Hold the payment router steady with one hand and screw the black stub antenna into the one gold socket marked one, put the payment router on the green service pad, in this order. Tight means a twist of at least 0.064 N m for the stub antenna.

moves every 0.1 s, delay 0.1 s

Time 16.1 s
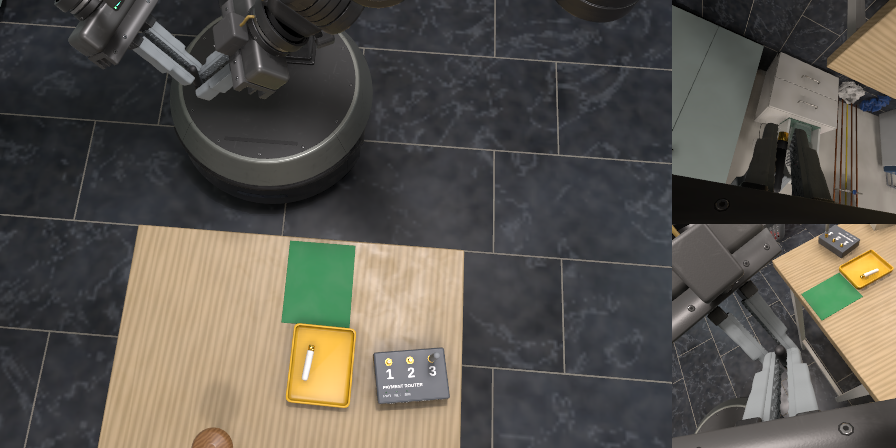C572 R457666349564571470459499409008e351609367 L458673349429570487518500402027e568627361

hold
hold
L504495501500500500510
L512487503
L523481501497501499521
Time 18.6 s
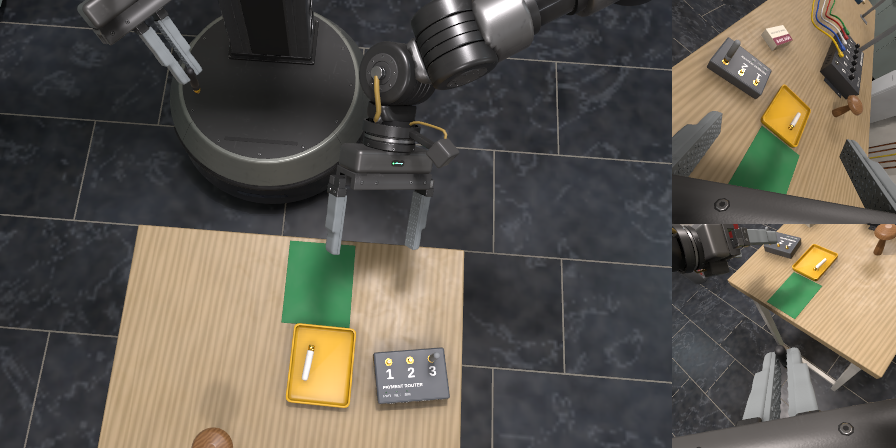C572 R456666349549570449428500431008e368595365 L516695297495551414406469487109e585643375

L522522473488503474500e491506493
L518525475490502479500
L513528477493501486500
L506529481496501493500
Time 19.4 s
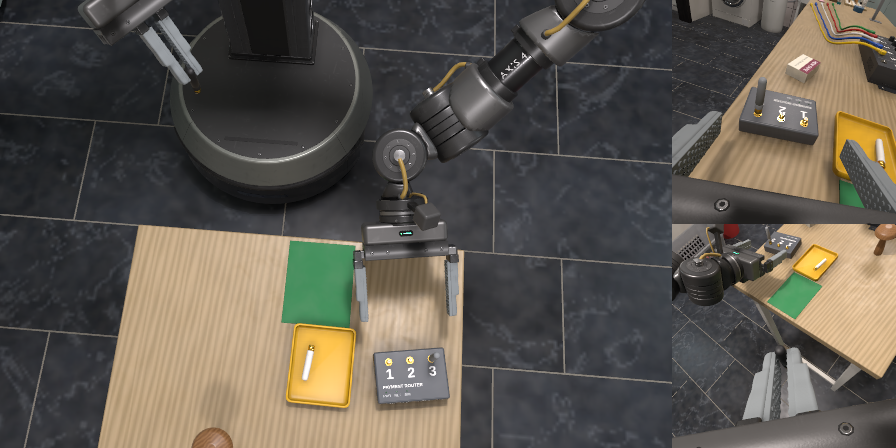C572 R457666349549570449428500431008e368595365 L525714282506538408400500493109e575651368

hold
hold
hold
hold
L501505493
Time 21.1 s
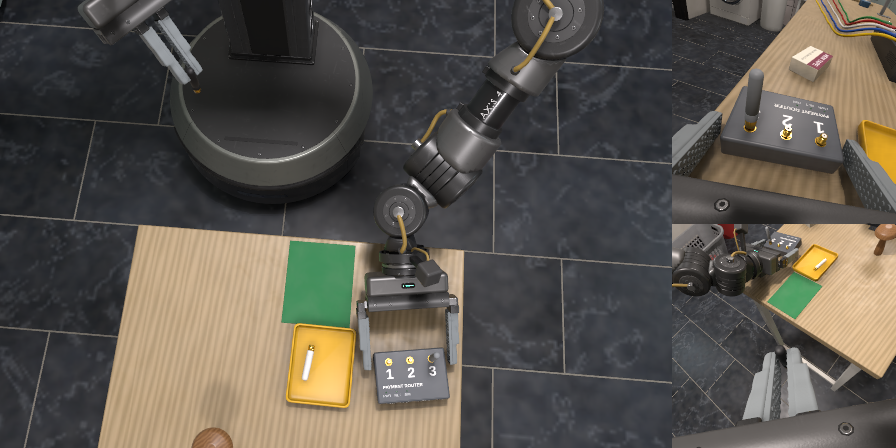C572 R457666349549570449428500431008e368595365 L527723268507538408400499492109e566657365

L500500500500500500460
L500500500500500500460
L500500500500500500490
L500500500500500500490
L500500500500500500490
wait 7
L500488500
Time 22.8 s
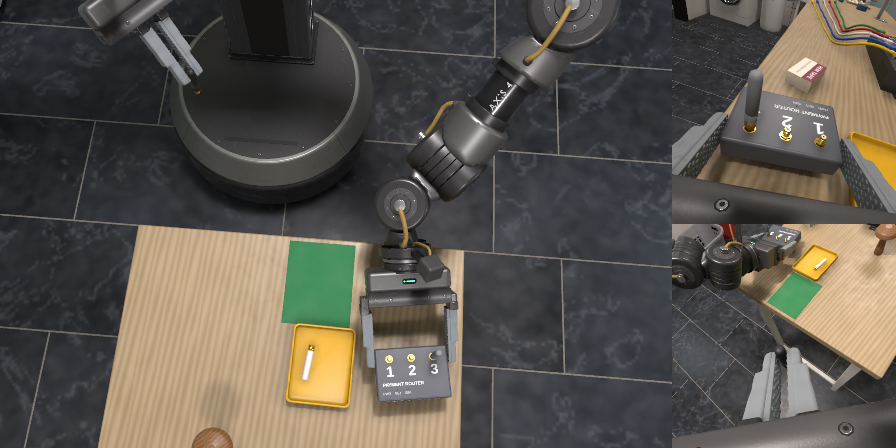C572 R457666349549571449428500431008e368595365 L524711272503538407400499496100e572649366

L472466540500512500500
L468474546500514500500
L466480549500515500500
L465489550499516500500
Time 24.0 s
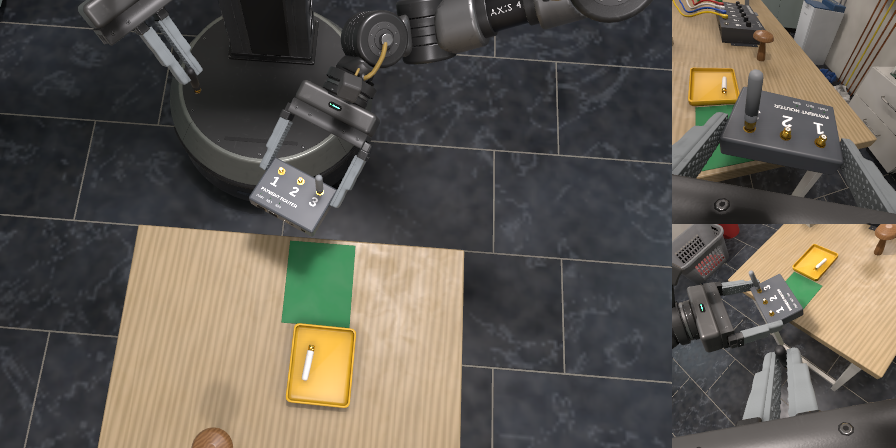C572 R457666349549571449428500431008e368595365 L482697333448537423417500556100e581655375

L468493545500514500500
L468493533500511500500
L468494518499509501500
L472497501e478495479
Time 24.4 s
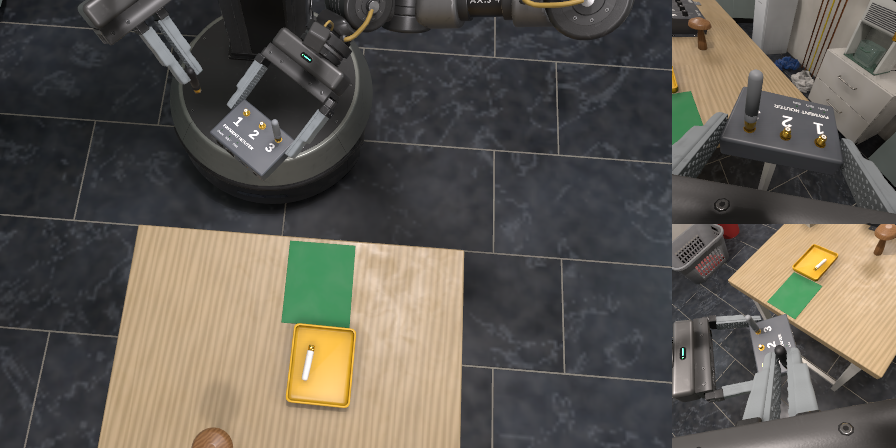C572 R457666349549570449428500431008e368595365 L470695347437538432427500568100e575662373

R499502500 L478498489500502500500e479486478
R499511501 L485499487e485485483
R500522501 L491499490e491489490
R501527501 Le496494495
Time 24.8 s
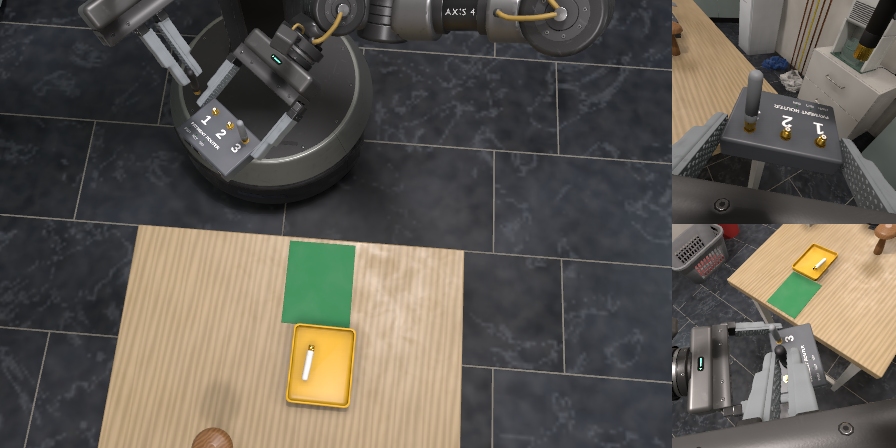C572 R456669349549571449428500431008e369599363 L462694343435538434429500570100e568657366

R500525500
R500519500
R500514501 L500499500
hold
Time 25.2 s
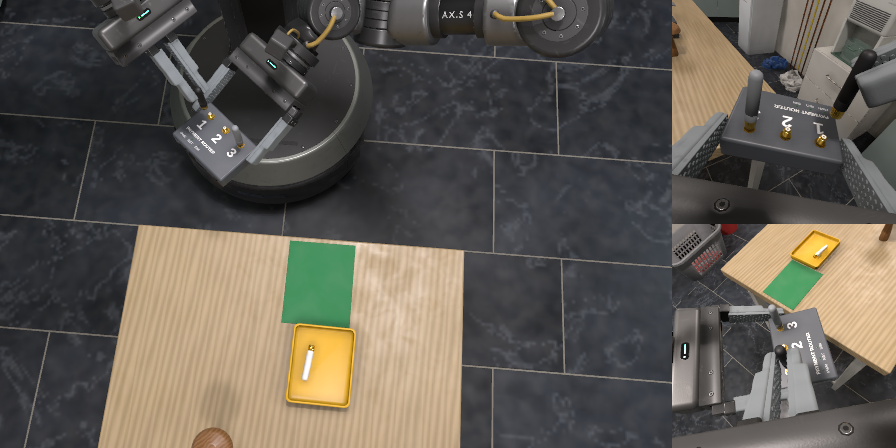C572 R456679349549570449428500431008e369608361 L462694342435538434429500570100e568656365

R500502501
hold
hold
R500501501
R502502501
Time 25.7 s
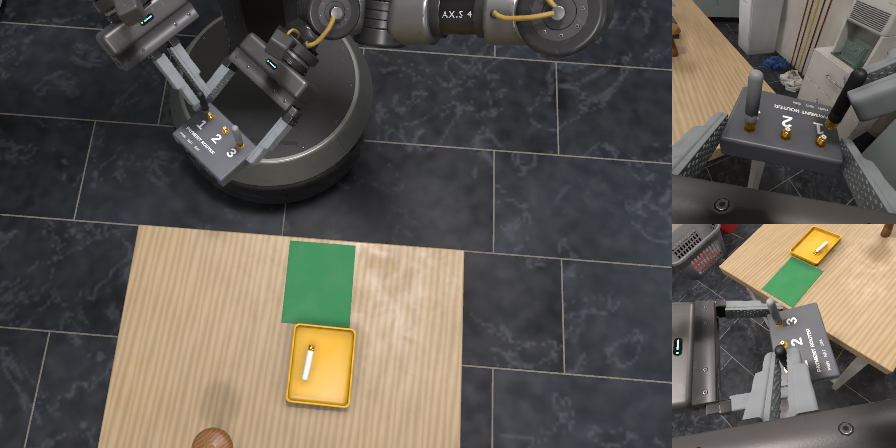C572 R456680349549570449428500431008e369609361 L462694342435538434429500570100e568656365

R502503501
R501503501
R500503501
R500503501
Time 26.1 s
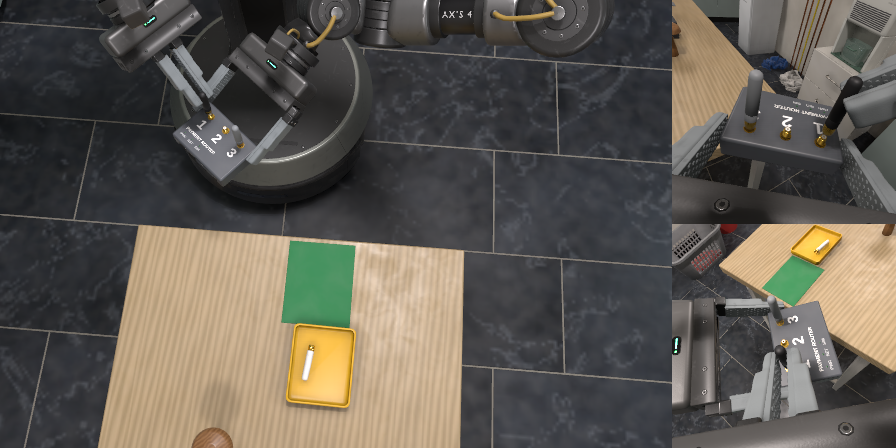C572 R457682349549570449428500431008e370610361 L462694342435538434429500570100e568656365

R500503500
R500503500
R500502500
R500502500
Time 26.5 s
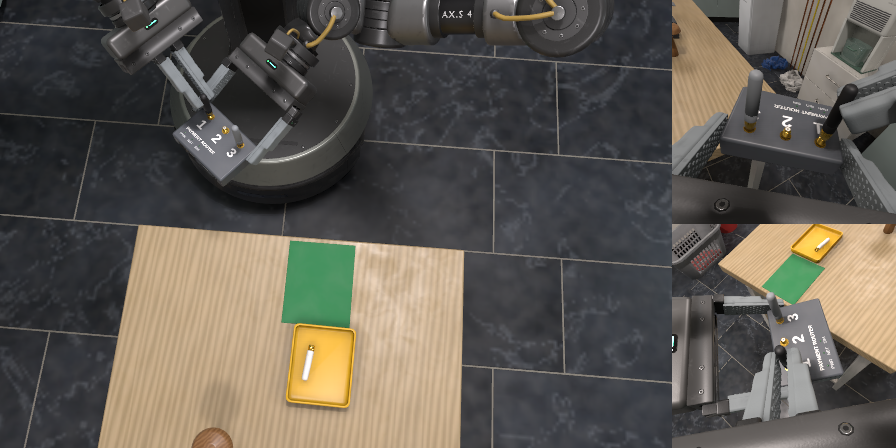C572 R457683349549570449428500431008e370611360 L462694342435538434429500570100e568656365

R500502500
R499503500
hold
R500502500
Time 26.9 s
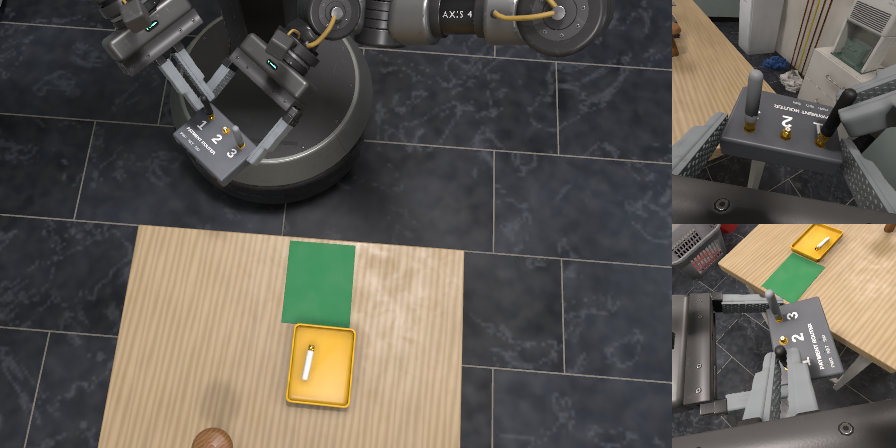C572 R457684349549570449428500431008e369613360 L462695342435538434429500570100e568656365

R500499500 L500499500
hold
hold
hold
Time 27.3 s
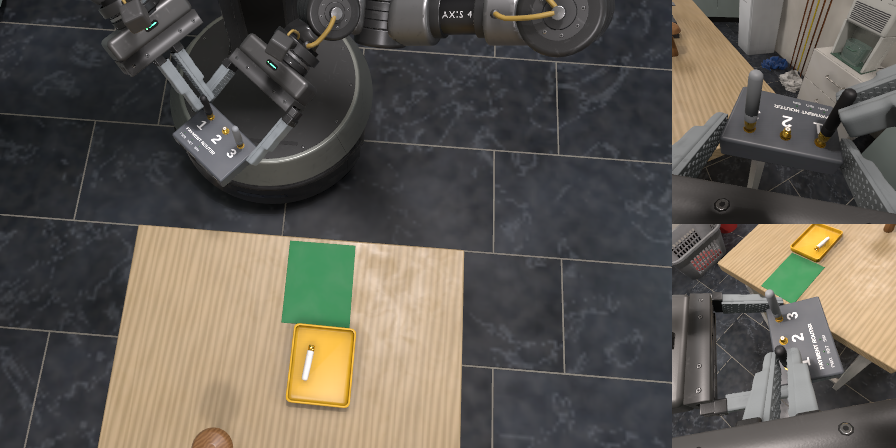C572 R457684349549570449428500431008e369612360 L462694342435538434429500570100e568656365

hold
R500500501
R500500501500500500515
R500500501500500500513
hold
R500500500
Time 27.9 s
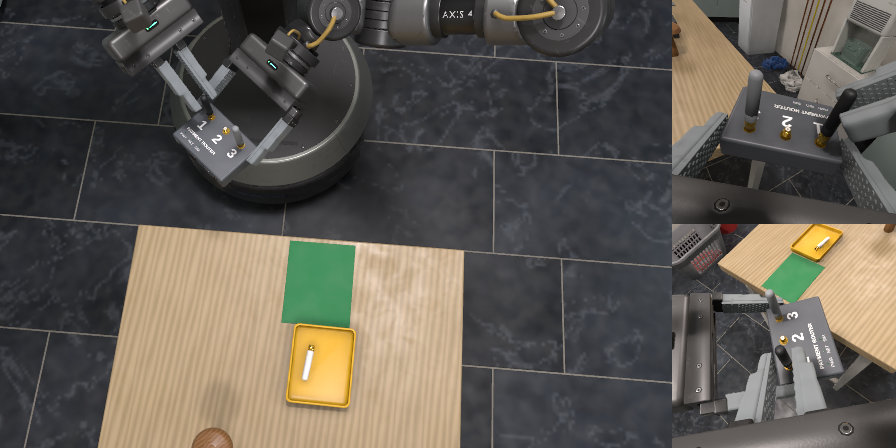C572 R457684349549570449428500431023e369612360 L462695342435538434429500570100e568656365

R500500500502500502500
R500500500505500505500
R501500500509500508500
R501501500512500511500
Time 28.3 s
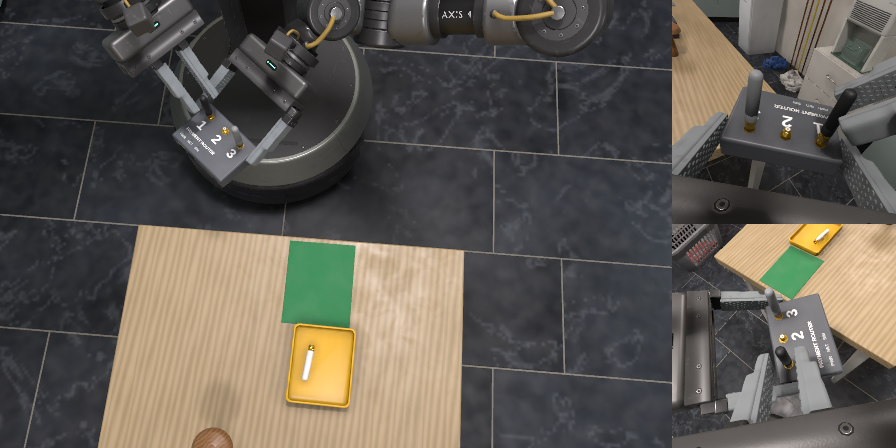C572 R457684349545577454428500431021e372608360 L462694342435538434429500570100e568656365

R501502499515500514500
R501502499517500516500
R500501500518500517500
R500499500517500516500
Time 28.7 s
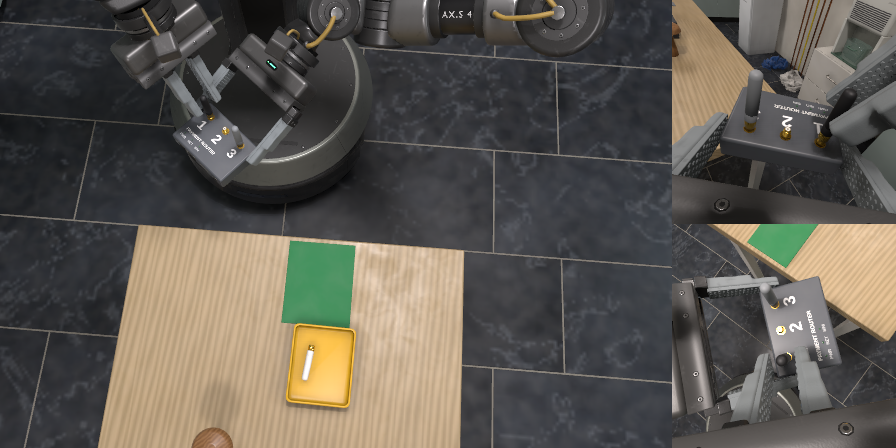C572 R457685349526593473428500431021e382601361 L462695342435538434429500570100e568656365

R500499501515500514497
R500500501513500513500 L500499501
R500500501511500511500
R500499500509500509500
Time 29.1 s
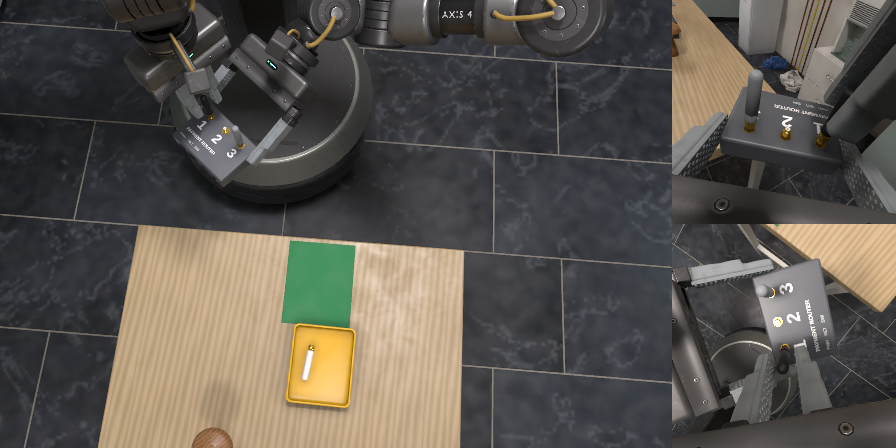C572 R457684349506600494428500431018e394598362 L462694342435538434429500570100e568656366

R500499500507500506500e518494503
R500499500505500505500
R499499500503490503500e511492504
R499500501501469501500
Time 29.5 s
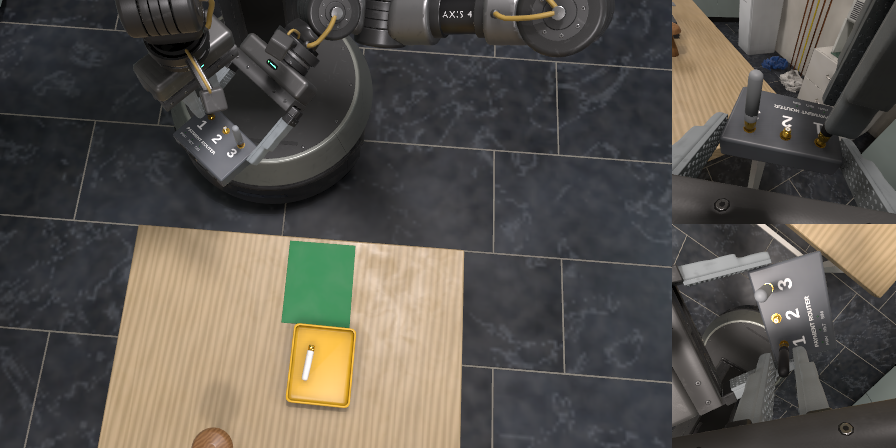C572 R457684349500600501435501424018e401596363 L462695342435538434429500570100e568656366

R499500500500452500500
R500500500499445500500e505486506
R500500500500444500500
R500500501500444500500
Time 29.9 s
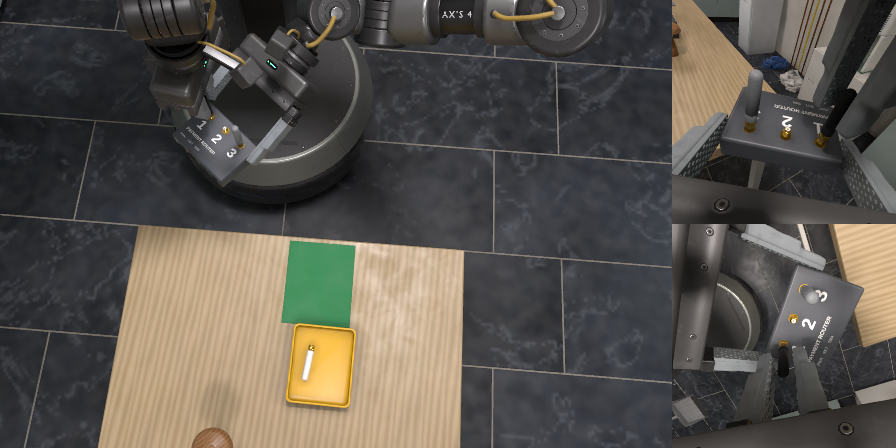C572 R457684349500600500498500400018e402590365 L462694342435538434429500570100e568656366

R500499501500444500500e505487507
R500499500500444499500
R500499500500444499500
R500500500500443500500e507488507
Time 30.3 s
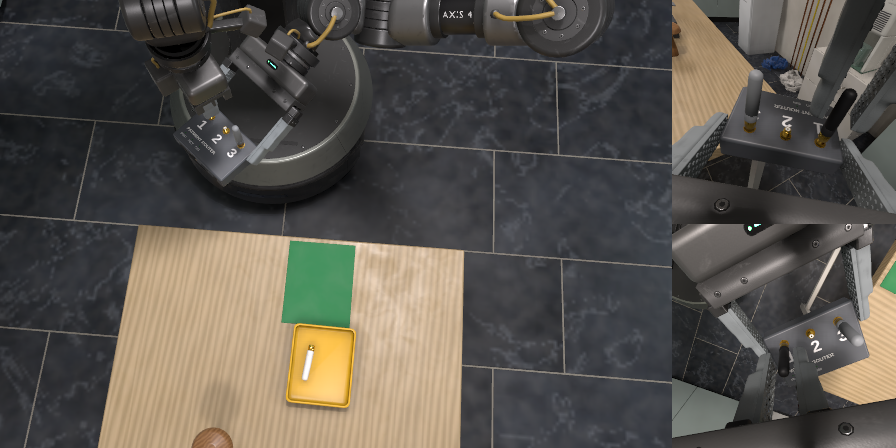C572 R457684349500600501571500430018e404586368 L462694342435538434429500570100e568656366

R500500500500445500500
R500500500500444500500
R500500501500444500500e507488508
R499499500500444499500
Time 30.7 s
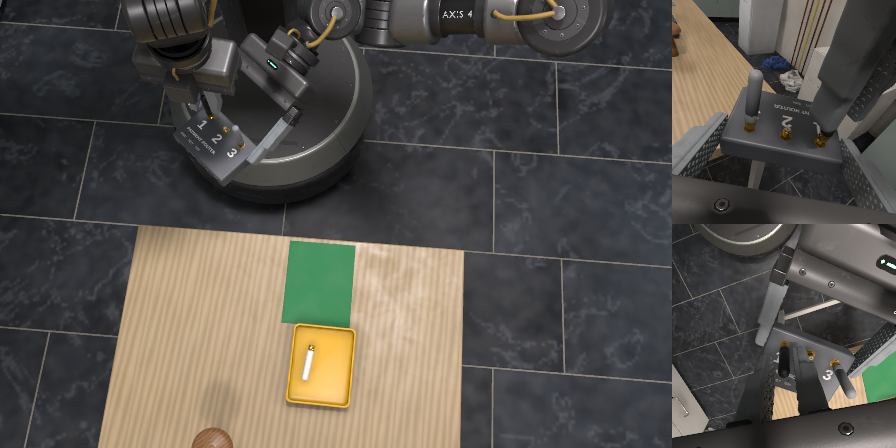C572 R457684349499600500600501503018e408581371 L462694342435538434429500570100e568656366

R500499500500444499500e500497502
R500499500500444500500e498502499
R500500501500444500500e498503498
R500500500500444500500
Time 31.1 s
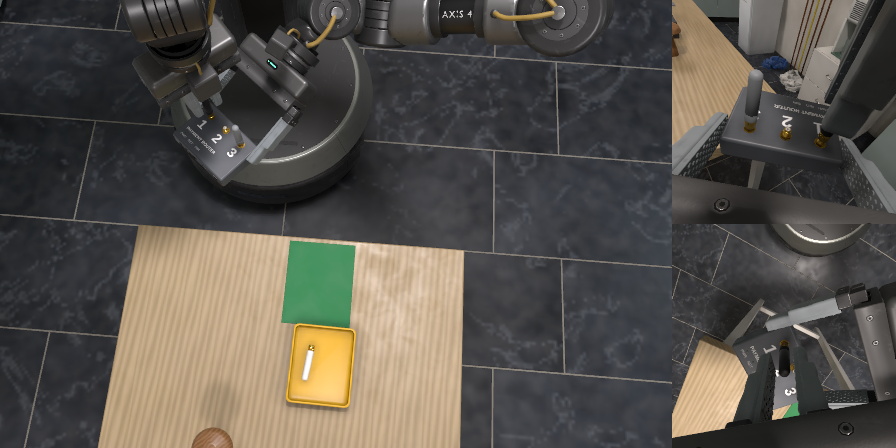C572 R457684349500600500568500574018e408580371 L462695342435538434429500570100e568656366

R500500501500443500500e500499500
R500500501500444500500e498502498
R499500500500444500500
R499500499500444500500e499500500
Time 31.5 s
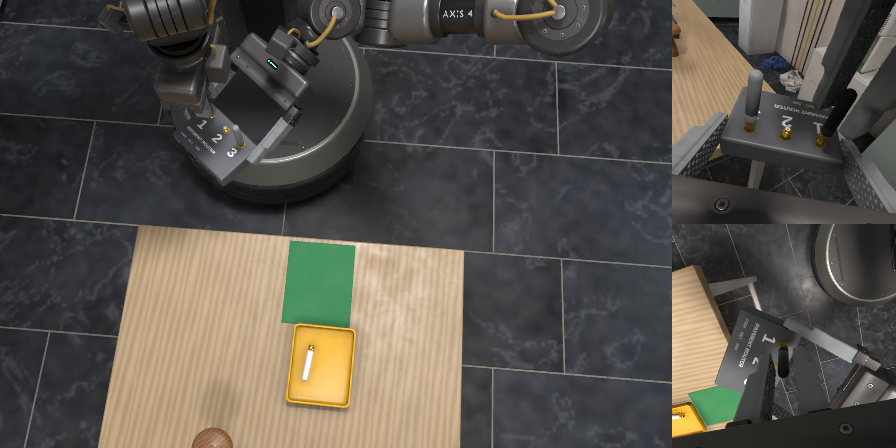C572 R457684349500600500483500599018e408580372 L462695342435538434429500570100e568656366

R500499500500454500500
R500500501501475500500
hold
R500500501500499500500
